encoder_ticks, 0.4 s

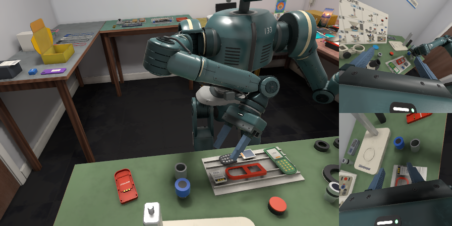R joints 104 24 -112 114 -111 107 158, 456 -179 125, 40 -59 -70, -90 -38 -19, 60. L joints 9 31 39 140 -86 84 2, 365 249 292, 67 -72 -19, -67 -69 25, 110. Torso joints 434. Base. Camera 871 -359 567, -82 5 -58, 10 99 -5
3232,2321,777,3340,780,3265,3849,60,2155,2406,2488,3643,1069,3005,2074,110,434,0,0,2048

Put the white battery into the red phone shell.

3166,2295,759,3239,804,3238,3948,60,2156,2408,2488,3643,1070,3005,2076,110,433,0,0,2048
